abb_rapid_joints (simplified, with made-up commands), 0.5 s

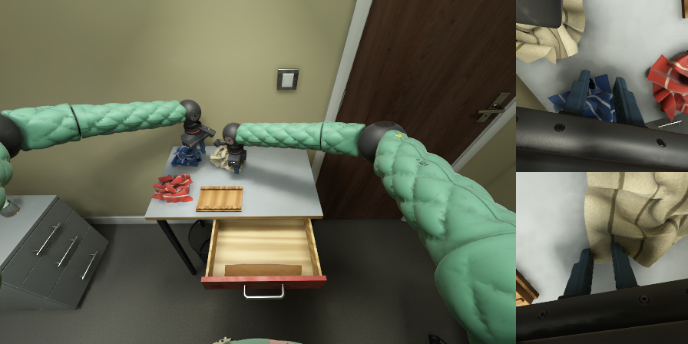R joints 75 14 -98 78 73 -73 -15, 836 97 815, 8 1 -100, 99 -13 7, 24. L joints 84 42 -102 87 85 -73 -78, 861 262 887, 0 0 -100, -82 57 0, 30. Torso joints 758. Base. Head 0 46. Camera 147 4 1517, 69 0 -73, 0 -100 0
T_ROB_R: MoveAbsJ [74.8,13.6,-98.1,77.6,73.1,-73.4,-14.7], v10, fine, tool0;
T_ROB_R: g_MoveTo 23.8;
T_ROB_L: MoveAbsJ [83.5,42.1,-102.2,87.2,85.3,-73.0,-78.3], v10, fine, tool0;
T_ROB_L: g_MoveTo 30.0;
Set_torso [757.9];
Set_base [0.0,0.0,0.0];
Set_head [0.0,45.9];

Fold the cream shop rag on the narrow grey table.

T_ROB_R: MoveAbsJ [74.2,12.6,-96.9,74.5,76.8,-75.8,-15.4], v30, fine, tool0;
T_ROB_R: g_MoveTo 23.7;
T_ROB_L: MoveAbsJ [83.6,42.1,-102.2,87.3,85.2,-73.0,-78.3], v10, fine, tool0;
